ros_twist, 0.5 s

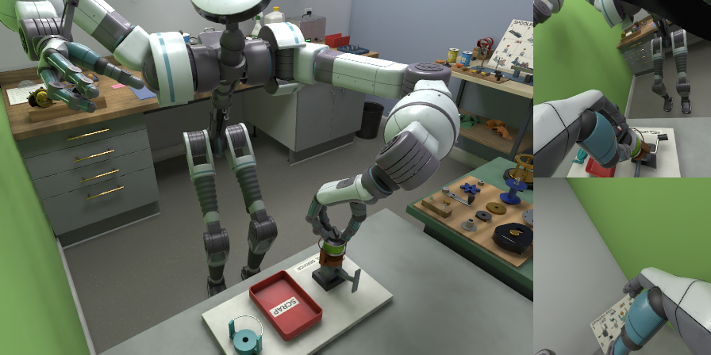R 595 -349 517, 57 73 -38, 82 -54 19, 119, tips 21 -14 152, 30 130 154, 6 130 155. L 728 47 173, 0 2 -100, 71 70 1, 25, tips 21 -35 153, 34 -80 155, 9 -80 154. Base. Camera 1271 -335 735, -78 31 -54, 37 93 0

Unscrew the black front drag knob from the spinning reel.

right_twist: {linear: {x: 0.000, y: 0.000, z: 0.000}, angular: {x: 0.00, y: 0.00, z: 0.00}}
right_gripper: {position: 0.119}
right_thumb: {thumb_x: 0.000, thumb_y: 0.000, thumb_z: 0.000}
right_index: {index_x: 0.000, index_y: 0.000, index_z: 0.000}
right_middle: {middle_x: 0.000, middle_y: 0.000, middle_z: 0.000}
left_twist: {linear: {x: -0.003, y: 0.001, z: 0.000}, angular: {x: -0.01, y: 0.00, z: 1.75}}
left_gripper: {position: 0.010}
left_thumb: {thumb_x: 0.000, thumb_y: 0.000, thumb_z: 0.000}
left_index: {index_x: 0.000, index_y: 0.000, index_z: 0.000}
left_middle: {middle_x: 0.000, middle_y: 0.000, middle_z: 0.000}
cmd_vel: {linear: {x: 0.000, y: 0.000}, angular: {z: 0.000}}
